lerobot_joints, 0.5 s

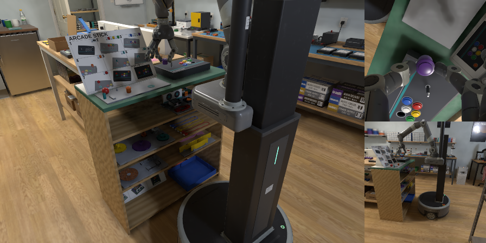R joints 4 19 8 103 -22 68 -46, 575 26 1006, 0 0 -100, 84 54 0, 28, tips 0 -27 176, 30 99 174, 0 25 178, -30 97 176. Torso joints 718. Base. Camera -544 697 1335, 72 -50 -49, -58 -82 -2
{"j1.pos": 3.5, "j2.pos": 18.9, "j3.pos": 7.7, "j4.pos": 103.2, "j5.pos": -21.8, "j6.pos": 68.3, "j7.pos": -45.9, "grip.pos": 19, "thumb_x.pos": 0.0, "thumb_y.pos": -26.8, "thumb_z.pos": 175.5, "index_x.pos": 30.3, "index_y.pos": 99.3, "index_z.pos": 174.4, "middle_x.pos": 0.0, "middle_y.pos": 24.8, "middle_z.pos": 177.9, "ring_x.pos": -30.3, "ring_y.pos": 97.3, "ring_z.pos": 175.5, "t1.pos": 718.0, "forward.pos": 0.0, "left.pos": 0.0, "turn_left.pos": 0.0}

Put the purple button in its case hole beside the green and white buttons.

{"j1.pos": 13.5, "j2.pos": 24.6, "j3.pos": 4.5, "j4.pos": 95.2, "j5.pos": -21.8, "j6.pos": 70.8, "j7.pos": -61.5, "grip.pos": 9, "thumb_x.pos": 0.0, "thumb_y.pos": -20.4, "thumb_z.pos": 173.6, "index_x.pos": 30.3, "index_y.pos": 94.5, "index_z.pos": 176.6, "middle_x.pos": 0.0, "middle_y.pos": 15.0, "middle_z.pos": 174.8, "ring_x.pos": -30.3, "ring_y.pos": 95.4, "ring_z.pos": 175.5, "t1.pos": 718.0, "forward.pos": 0.1, "left.pos": 0.0, "turn_left.pos": 0.0}
